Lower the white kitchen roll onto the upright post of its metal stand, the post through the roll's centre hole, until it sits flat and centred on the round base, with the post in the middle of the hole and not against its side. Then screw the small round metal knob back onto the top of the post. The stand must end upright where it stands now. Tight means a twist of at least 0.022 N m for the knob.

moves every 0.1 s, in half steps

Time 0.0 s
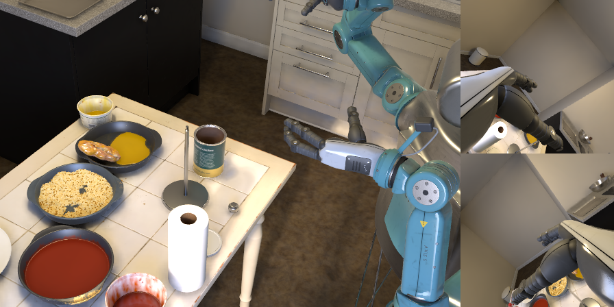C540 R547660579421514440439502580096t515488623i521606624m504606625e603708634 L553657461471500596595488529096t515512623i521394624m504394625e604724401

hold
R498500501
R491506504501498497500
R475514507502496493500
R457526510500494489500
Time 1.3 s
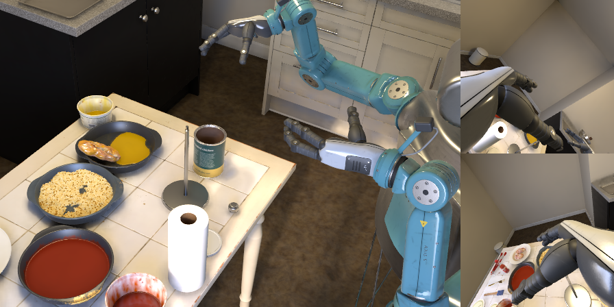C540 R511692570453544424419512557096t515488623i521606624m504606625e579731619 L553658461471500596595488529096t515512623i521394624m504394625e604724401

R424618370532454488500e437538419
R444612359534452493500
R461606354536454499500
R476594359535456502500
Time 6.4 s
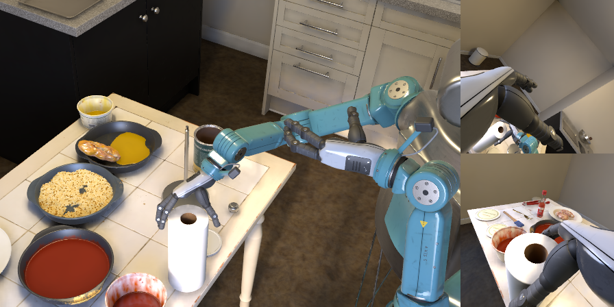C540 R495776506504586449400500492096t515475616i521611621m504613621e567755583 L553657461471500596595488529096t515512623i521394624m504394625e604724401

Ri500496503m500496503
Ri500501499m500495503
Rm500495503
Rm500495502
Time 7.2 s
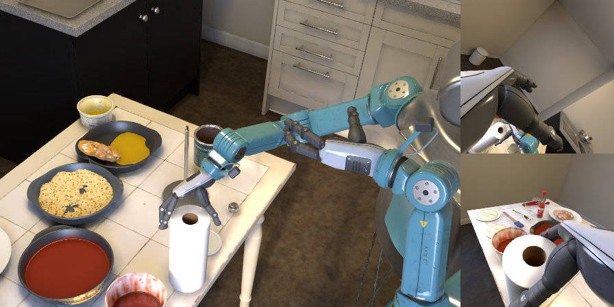C540 R495776506504586449400500492096t516474615i522610622m504602625e567754583 L553658461471500596595488529096t515512623i521394624m504394625e604724401

Rm500495500
Rm500495500
Rm500495500
Ri500499500m499500500
Rt500507503i499491503m500498500
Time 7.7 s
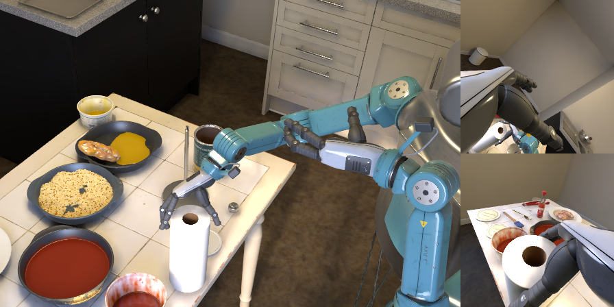C540 R495776506504586449400500492096t516474615i522609623m504598625e567754583 L553657461471500596595488529096t515512623i521394624m504394625e604724401

Rt500513505i499487504m500496500
Rt500517507i499486504m500494500
Rt499513505
Rm500495500
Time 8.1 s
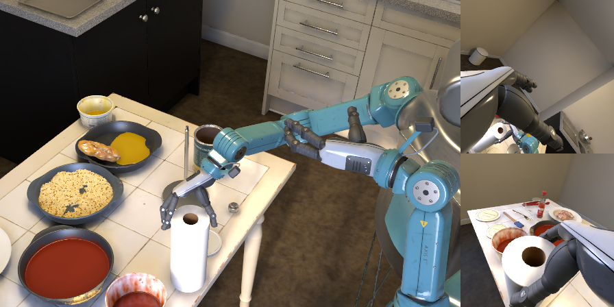C540 R495775506504586449400500492096t516484620i522604625m504594625e567754583 L554657461471500596595488529096t515512623i521394624m504394625e604724401

Rt499507502i499489503
hold
R502506499
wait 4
Rt499502501i499491502
hold
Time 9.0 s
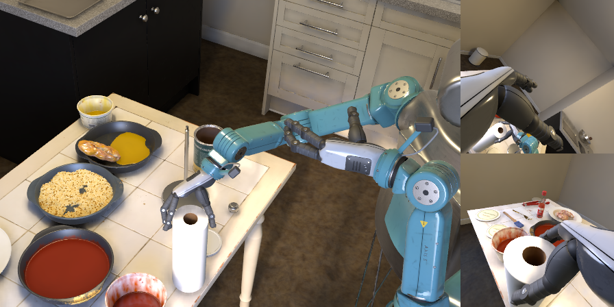C540 R495776506504586449400500492095t516486620i522601626m504592625e567754583 L554657461471500596595488529096t515512623i521394624m504394625e604724401

hold
R502486499
R502464499
R500438500
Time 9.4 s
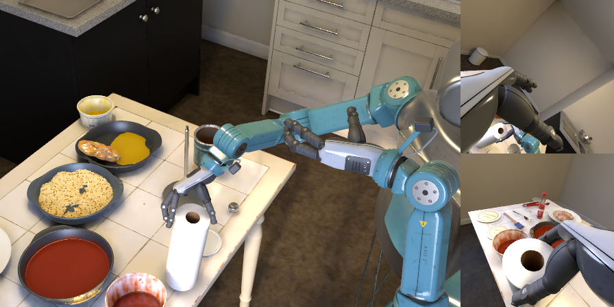C540 R495771506505586449400500492091t515486620i521593628m504591625e566753583 L553658461471500596595488529096t515512623i521394624m504394625e604724401

R498430501t500507502i500497501m500499500e479468502
R498436501t501506502i500501500m500498500
R500452500m500497500
R500474500
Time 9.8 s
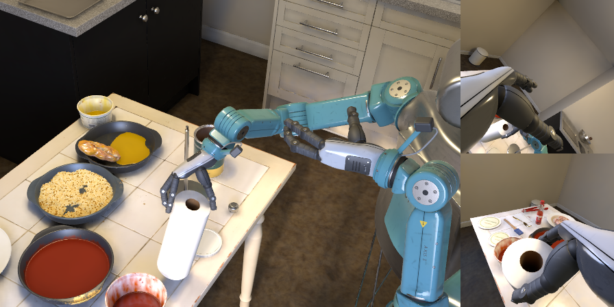C540 R495759506504586449400500492091t516488622i521595627m504593625e563748583 L553657461471500596595488529096t515512623i521394624m504394625e604724401

Rt499504501i500496501m500490500
Rt498509502i500492500
hold
Rt498510502
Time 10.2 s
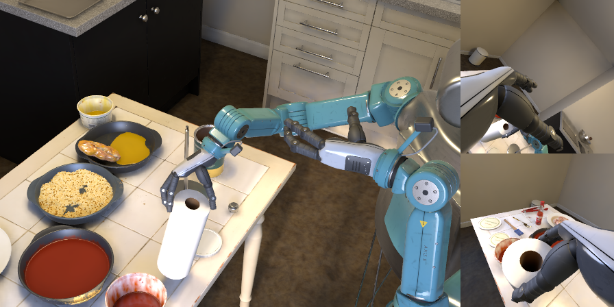C540 R495759506504586449400500492088t516490623i521591627m503593626e563747583 L553657461471500596595488529096t515512623i521394624m504394625e604724401

R498512501500500494500m501489499
R494526502501500487500m501488499
R491540504503500480500
R490546502502500478500
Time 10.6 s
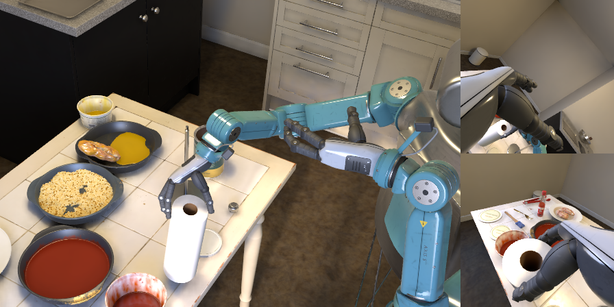C540 R494764506512585450401509492087t515490623i521591627m503593626e562747580 L553657461471500596595488529096t515512623i521394624m504394625e604724401

R493542503502500482500
R494536502502500489500
R496528501502500493500
R498520501
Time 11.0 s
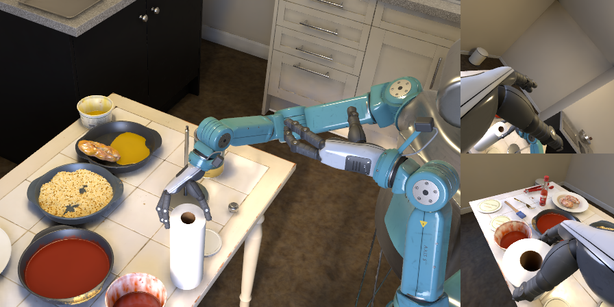C540 R493773507521584450402520492086t515491623i521591627m503593626e562748577 L553657461471500596595488529096t515512623i521394624m504394625e604724401

R500510500
Rt499514504i500490499m501482499
hold
hold
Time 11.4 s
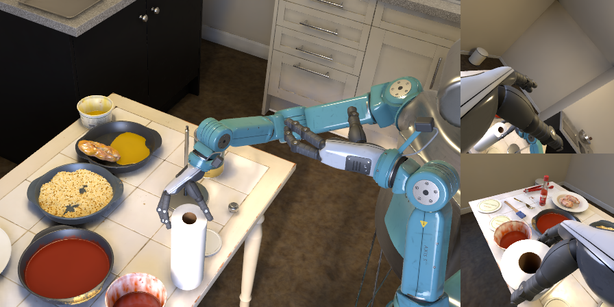C540 R493773507521584450402520492086t516486623i521587626m504588626e562748577 L554657461471500596595488529096t515512623i521394624m504394625e604724401

R502506499t499514504i500496500m500491500
Rt499505502i500500501m500498500
Rt500501500i500502501m500502500
Rt500499499i500502500m500502499
Rt500498499i500502500m500502500
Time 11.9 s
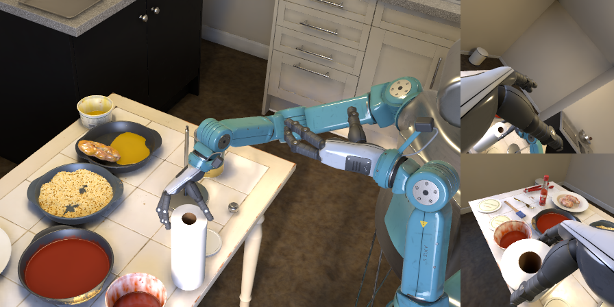C540 R493773507521584450402520492090t516485622i522589627m504591626e562748577 L553658461471500596595488529096t515512623i521394624m504394625e604724401

Rt501496498i500503500m500502500
Rt500495496i500508500m500508500
Rt499490494i499519495m500521497
Rt500486491i499523491m501530490
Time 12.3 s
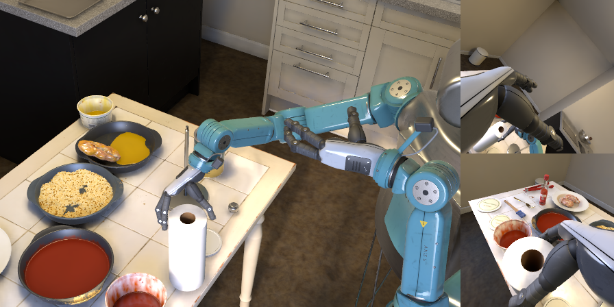C540 R493773507521584451402520492096t516477617i521602625m504605625e562748577 L553657461471500596595488529096t515512623i521394624m504394625e604724401

Rt496487491i499518491m501525489
Rt499493495i500514492m500512492
Rm500502497
Rt501502502
